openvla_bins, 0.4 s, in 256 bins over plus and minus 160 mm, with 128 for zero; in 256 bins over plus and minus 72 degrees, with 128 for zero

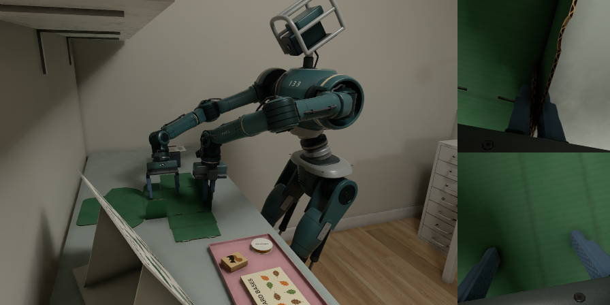R -242 154 1192, 11 99 -8, -95 8 -30, 89. L -73 154 1121, -8 96 27, 95 -1 31, 9. Base. Camera 532, 2 -95 -30

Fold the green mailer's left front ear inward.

128 128 128 128 128 128 209 125 124 126 128 128 128 64 128 128 128
